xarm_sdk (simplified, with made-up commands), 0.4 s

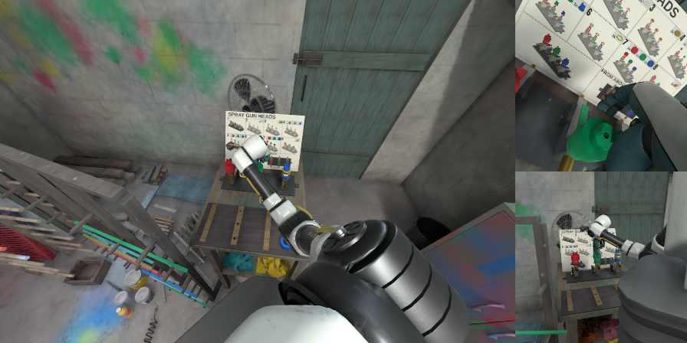R 515 -437 966, 0 0 -100, 63 -78 0, 81, tips 15 -1 124, 24 95 126, 7 94 125, -10 40 66, -22 39 59. Base. Head -40 45. Camera 56 -56 1538, 54 -45 -71, -64 -77 0
arm.set_servo_cartesian([514.6, -437.0, 965.9, 180.0, 0.4, 38.9])
arm.set_gripper_position(714)
arm.move_thumb(15.1, -0.9, 124.4)
arm.move_index(23.7, 95.1, 125.6)
arm.move_middle(6.5, 94.4, 125.3)
arm.move_ring(-9.8, 40.0, 66.0)
arm.move_little(-21.7, 38.6, 59.1)
base.move(0.0, 0.0, 0.0)
head.move(-39.7, 45.3)

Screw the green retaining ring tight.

arm.set_servo_cartesian([515.4, -437.0, 966.9, 180.1, 0.4, 58.3])
arm.set_gripper_position(604)
arm.move_thumb(15.1, 7.6, 124.4)
arm.move_index(23.7, 89.5, 125.6)
arm.move_middle(6.5, 88.8, 125.4)
arm.move_ring(-9.9, 40.4, 65.5)
arm.move_little(-21.5, 38.6, 59.1)
base.move(-0.1, 0.1, 0.0)
